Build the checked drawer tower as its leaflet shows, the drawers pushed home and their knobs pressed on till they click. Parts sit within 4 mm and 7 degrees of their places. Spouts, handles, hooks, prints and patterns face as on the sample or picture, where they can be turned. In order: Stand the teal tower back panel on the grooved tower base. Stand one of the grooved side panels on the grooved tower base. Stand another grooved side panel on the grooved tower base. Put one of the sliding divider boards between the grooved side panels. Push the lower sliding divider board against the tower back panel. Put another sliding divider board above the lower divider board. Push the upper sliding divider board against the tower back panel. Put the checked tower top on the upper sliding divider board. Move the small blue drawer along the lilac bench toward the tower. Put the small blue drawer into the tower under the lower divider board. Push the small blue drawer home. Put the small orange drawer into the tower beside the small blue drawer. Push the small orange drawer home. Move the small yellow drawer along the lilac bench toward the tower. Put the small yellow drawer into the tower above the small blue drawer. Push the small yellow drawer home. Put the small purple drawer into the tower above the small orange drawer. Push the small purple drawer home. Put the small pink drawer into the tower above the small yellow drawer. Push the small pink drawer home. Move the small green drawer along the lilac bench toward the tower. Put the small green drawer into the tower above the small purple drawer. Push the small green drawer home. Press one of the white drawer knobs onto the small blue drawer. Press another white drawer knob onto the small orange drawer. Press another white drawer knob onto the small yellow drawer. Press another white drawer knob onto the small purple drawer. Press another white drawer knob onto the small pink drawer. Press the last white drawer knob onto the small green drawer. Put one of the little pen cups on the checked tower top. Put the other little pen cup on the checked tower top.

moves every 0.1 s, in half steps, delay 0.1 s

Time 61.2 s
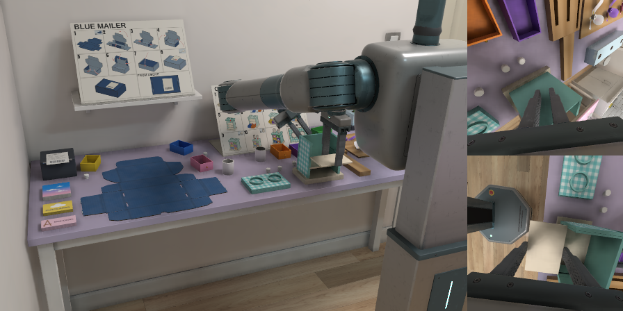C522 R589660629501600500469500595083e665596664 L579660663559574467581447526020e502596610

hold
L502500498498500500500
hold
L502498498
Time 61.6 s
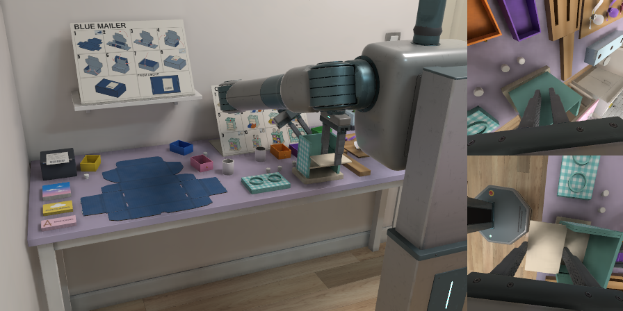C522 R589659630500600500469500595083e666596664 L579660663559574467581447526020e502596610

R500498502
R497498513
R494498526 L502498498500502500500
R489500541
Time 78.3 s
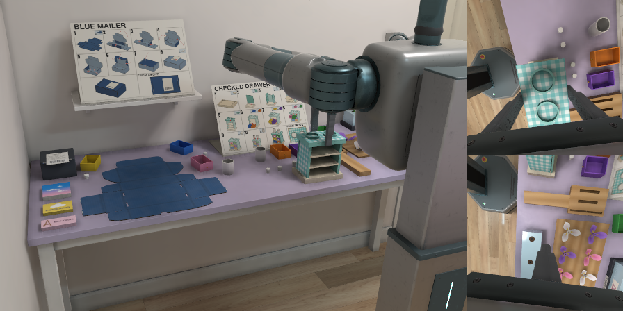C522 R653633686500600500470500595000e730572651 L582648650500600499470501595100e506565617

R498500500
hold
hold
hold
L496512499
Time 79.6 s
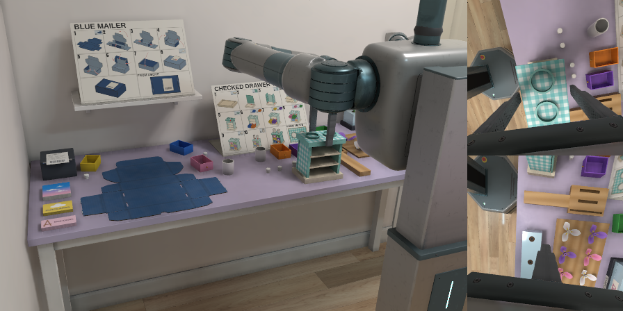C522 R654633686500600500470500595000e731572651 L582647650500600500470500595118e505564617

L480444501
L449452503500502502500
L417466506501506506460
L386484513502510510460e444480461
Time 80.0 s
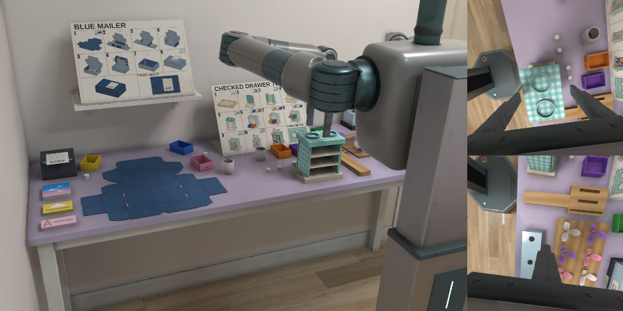C522 R654633686500600500470500595000e731572651 L575638651499600500471500596117e500558613

L369496521503514514460e446480459
Re495494503 L363512531502518520478e455488465
L365526537503522524500
L370536540504526526500
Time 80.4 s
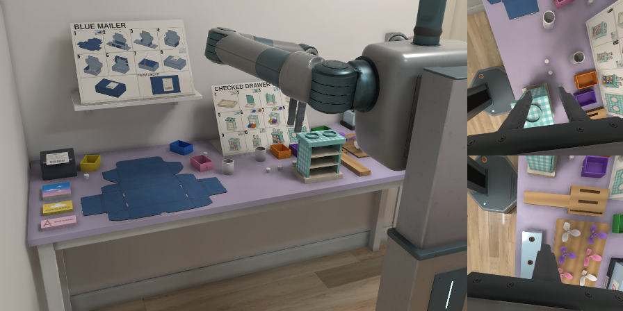C522 R653633686500600500470500595000e731572651 L552640656489599502481496598063e491556607

L368542542506526527500
L370542542506526527500
L368542544506526527500
L368542544506526527500
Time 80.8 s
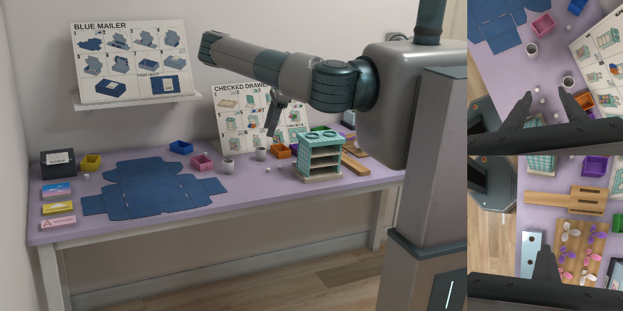C522 R653633686500600500470500595000e731571651 L532646663476597507496492600063e488558604

L368542544506526527500
L370540544506526527500
L373540545506528525500
L371540548506528527500e490518490
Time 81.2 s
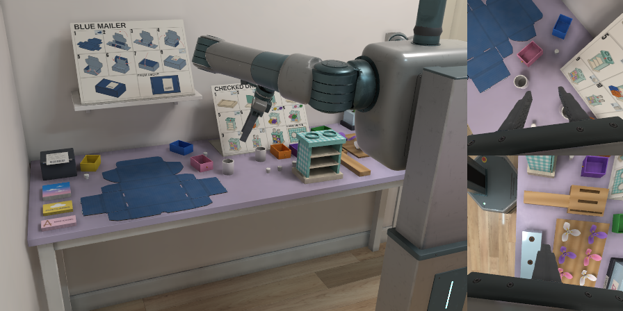C522 R653633686500600500470500595000e731571651 L506655673461591516516490598063e483562600

L374540551506528527500
L377540556507528529500
L378540560507528529500
L381540564507530529500
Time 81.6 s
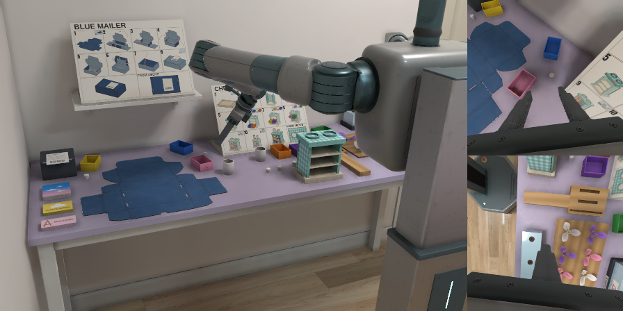C522 R653633686500600500470500595000e731572651 L487661681451584524532491594063e482564599

L384540569507530529500
L389542572507530531500
L394542573509530531500
L401542570508528527500
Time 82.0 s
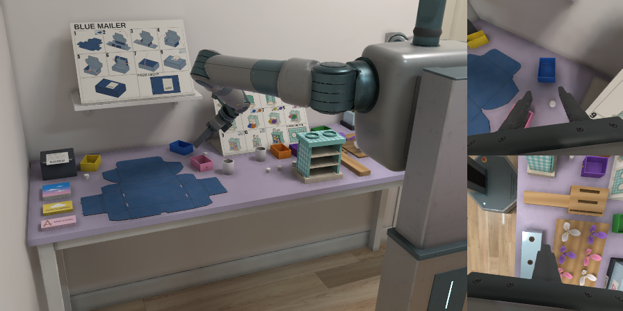C522 R653633686500600500470500595000e731572651 L466669693442573536549496587063e483572600

L412538563507524523500
L437534547505516515500
L460526532504510507500
L483514516
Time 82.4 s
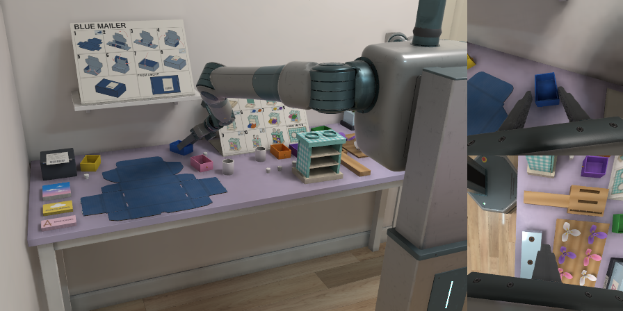C522 R653633686500600500470500595000e731572651 L451676704439565546560500580063e487582602

hold
hold
hold
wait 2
L502500498
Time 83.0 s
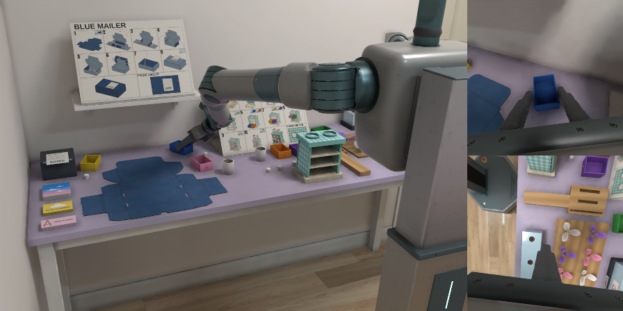C522 R653633686500600500470500595000e731572651 L450677705439564547561500579063e489585603

L503500497
hold
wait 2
L494502501
L489506507500498500500
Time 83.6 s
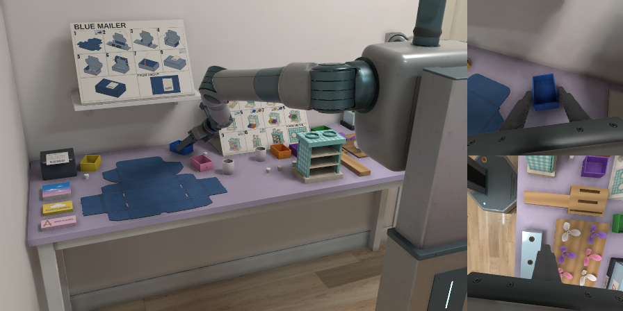C522 R653633686500600500470500595000e731572651 L450678705439564547561500579063e489585603

L484512510
L484516512
L486512509
L489508505
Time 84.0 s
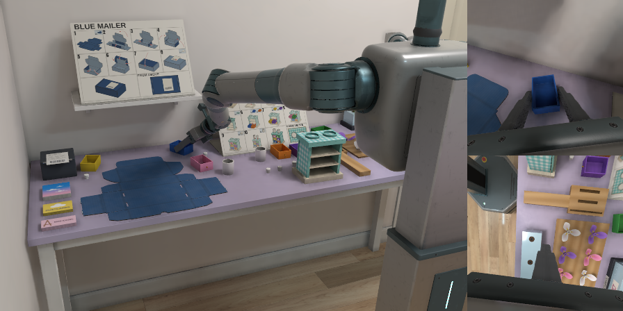C522 R653633686500600500470500595000e731572651 L448680707439564546560500580063e492588605

hold
hold
hold
L502498498500500500489
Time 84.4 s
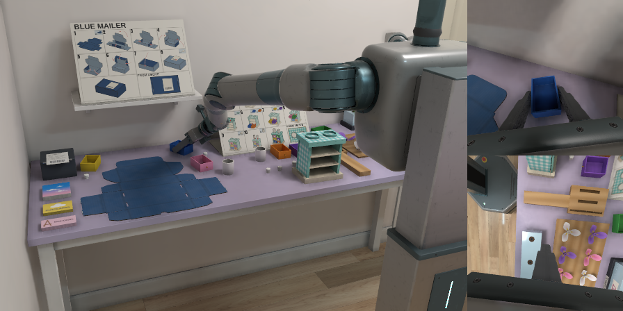C522 R653633686500600500470500595000e731572651 L446681708439564546560500580063e494590605

hold
hold
hold
L508490490
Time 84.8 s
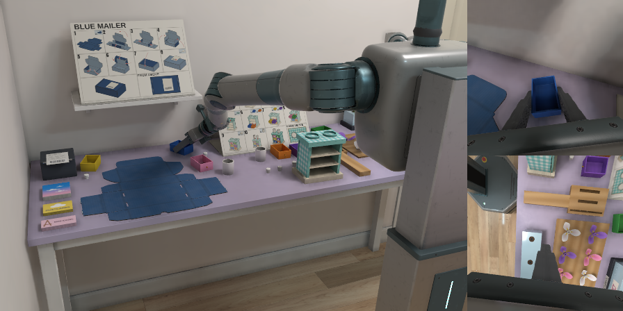C522 R653633686500600500470500595000e731572651 L447681708439564546560500580056e494591606

L518480481
L532462470500498500500
L545448461500494498500
L551442456499478496500
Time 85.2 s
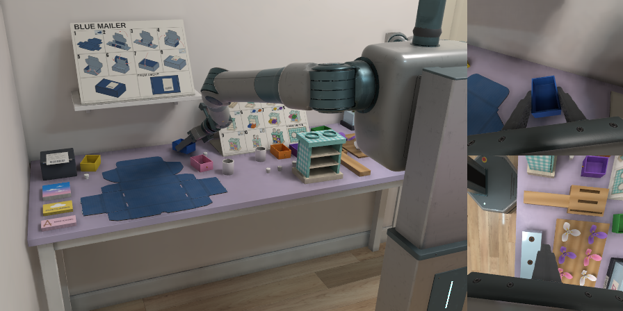C522 R653633686500600500470500595000e731572651 L450678705439564546560500580056e491587604

L553442455499462494500e515456519
L552448458496448493500
L550450460496444493500
L550454458496442493500
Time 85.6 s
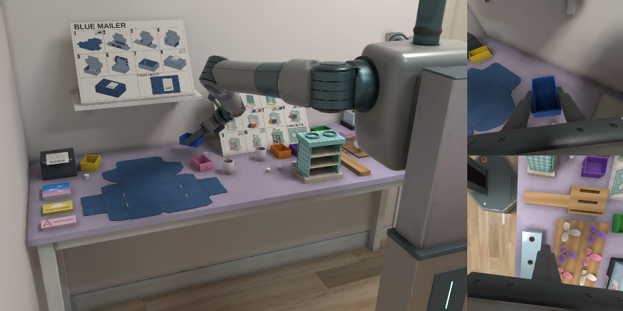C522 R653633686500600500470500595000e731571651 L459668698432567532541499591056e490577605

L552454458498440492500
L554454457498440492500
L555456455498440492500
L559458452498442492500
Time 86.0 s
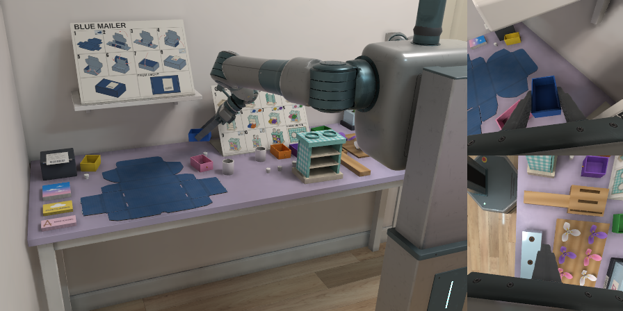C522 R653633686500600500470500595000e731571651 L469659690429571503502499600056e500574613

L564460449498442492500
L571462443498442492500
L578466435499442494500
L588474427501444494500
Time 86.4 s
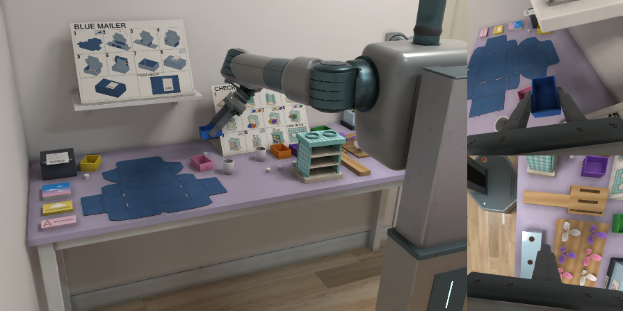C522 R653633686500600500470500595000e731571651 L481653681436574478468500595056e506573617

L598482416501444496500
L603492409502446498500e510488506
L601504403500446498500e512476508
L589514404498446500500e512482508
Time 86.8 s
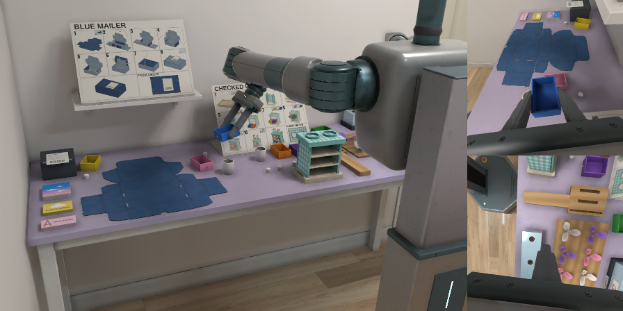C522 R653633686500600500470500595000e731571651 L497651669446575462442499582056e507572617

L576524409496442499500e512500508
L557530417494442499500e504520501
L542534425494440499500e498534498
L532538431492442502500
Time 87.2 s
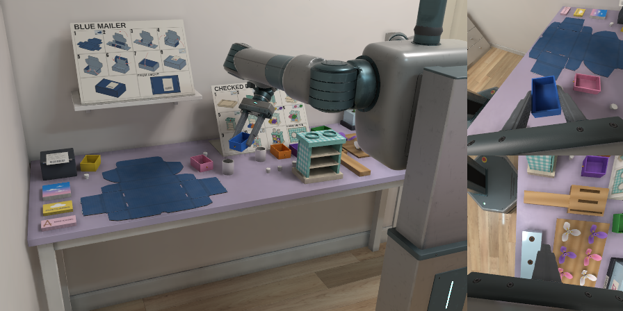C522 R654633686500600500470500595000e731571651 L510655654462574445418501558056e507570618

L524538435492442502500
L521540440492442502500
L516540443492442502500
L514540444492442502500
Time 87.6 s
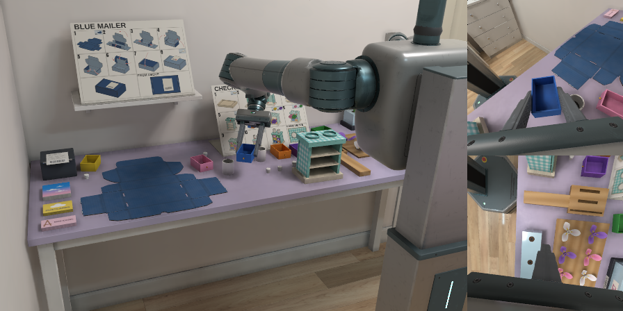C522 R653633686500600500470500595000e731571651 L514662643483571431403502525056e504577615

L514540446490442500500
L515540447490442500500
L514542452490444500500
L511548459494452501500
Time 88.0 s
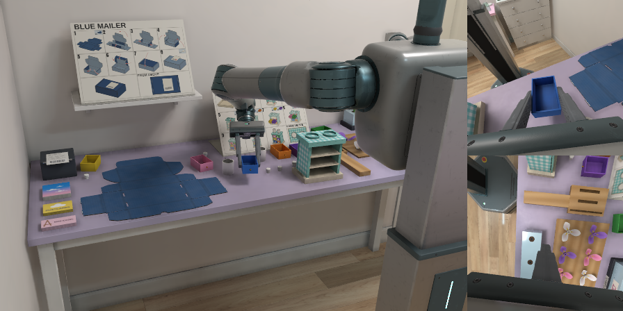C522 R653633686500600500470500595000e731571651 L517670634508566426400501490056e498585610

L509554467496464501500
L505550478498478500500
L504542489
L502526498
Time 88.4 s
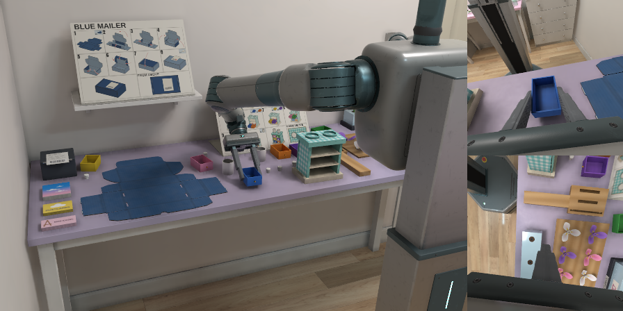C522 R653633686500600500470500595000e731571651 L518679629524564427405500469056e494593604

L502516498
L500506498
hold
hold
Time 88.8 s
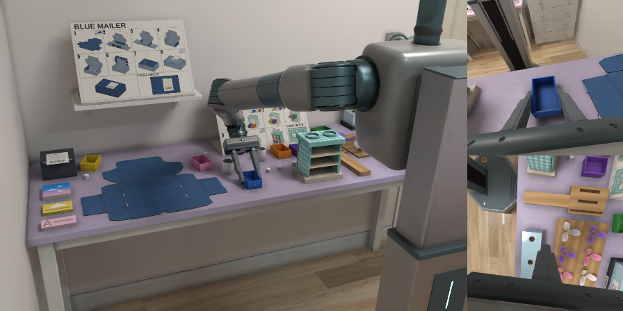C522 R653633686500600500470500595000e731571651 L518681629524564427405500469056e495595605

hold
L500502498500500500510
L500502498500500500509
hold
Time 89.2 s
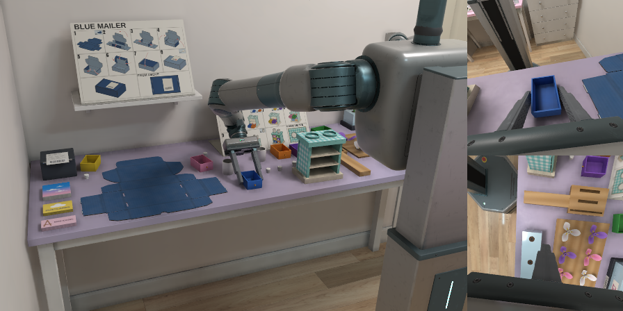C522 R653633686500600500470500595000e731571651 L518682629524564427405500469065e495595605

hold
L498492500
L494486510
L491474525
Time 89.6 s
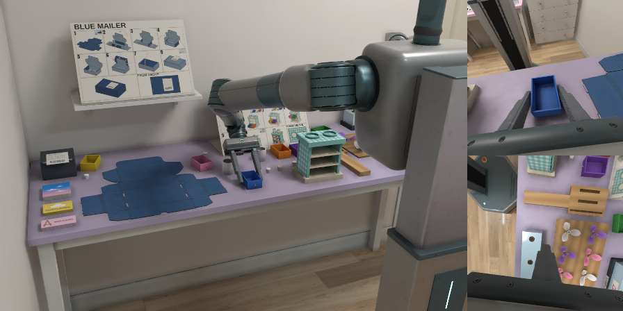C522 R653633686500600500470500595000e731571651 L518681629524564427405500469065e495595605

L486462538
L484454547500502500500
L484452547500506498500
L484454537503516493500
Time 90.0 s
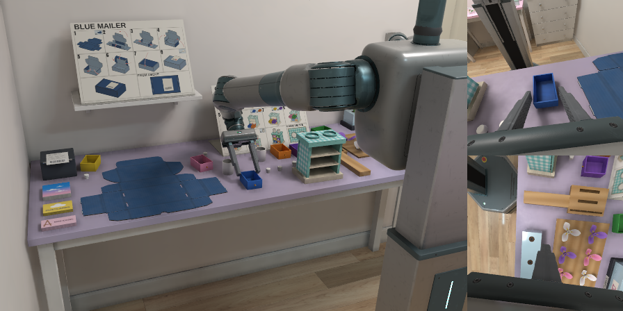C522 R653633686500600500470500595000e731571651 L516675637524564427405500469065e499593608

L484458520505534487500
L483462506506550482500
L483464498507560478500
L485466495507564476500
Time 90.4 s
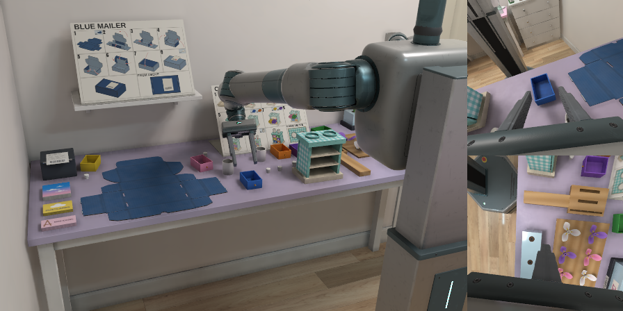C522 R653633686500600500470500595000e731571651 L513668641513565425401509490065e504590613

L485466495509564475500
L484468493509564475500e486446503
L486470491507564476500e488434503
L487474489507564476500
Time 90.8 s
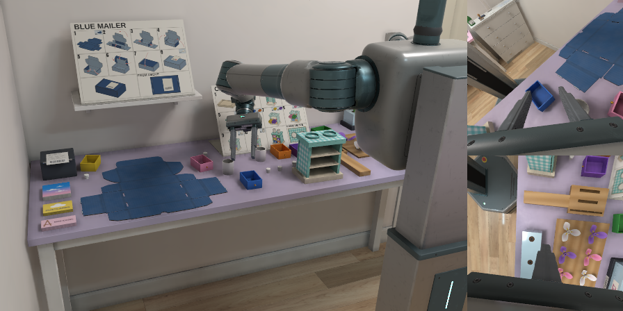C522 R653633686500600500470500595000e731571651 L510663640493568427407523529065e502582613

L491476488507564476500
L493480485507562476500
L496484480507562476500
L499488478507562476500
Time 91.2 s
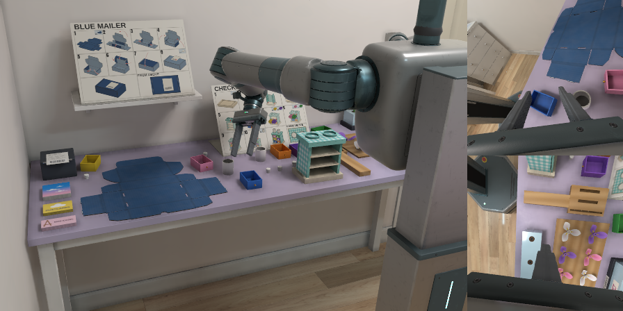C522 R653633686500600500470500595000e731571651 L509659639476573436430533563065e497571611

L500490473507564478500
L502492471507564478500
L505494468507562476500
L507496468507562476500
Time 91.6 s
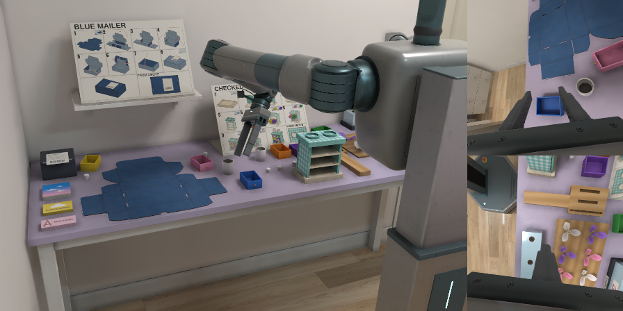C522 R653633686500600500470500595000e731571651 L509658634464580451465537586065e490565606

L507498468507562476500
L508500472507562476500
L510502473507562476500e462482459
L513504477507562476500
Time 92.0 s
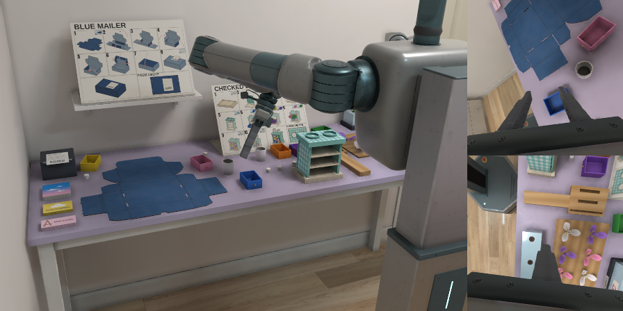C522 R653633686500600500470500595000e731571651 L510658629461587470505535594065e482561598

L514506478507564476500
L516512480507562476500
L516516482506562474500
L517518486506562474500
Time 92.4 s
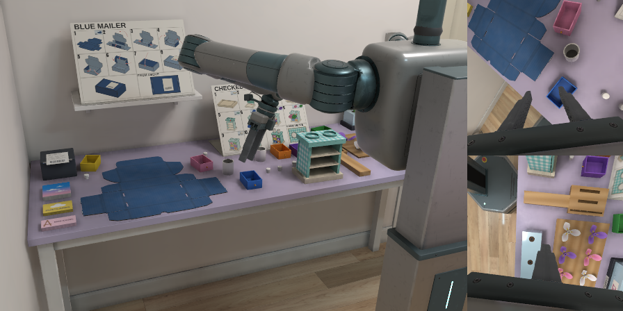C522 R653633686500600500470500595000e731571651 L513659626466593488545527585065e474559590

L520520487506564474500
L520522489506562474500
L522522489506562474500e467508446
L523526491504560474500e470510449
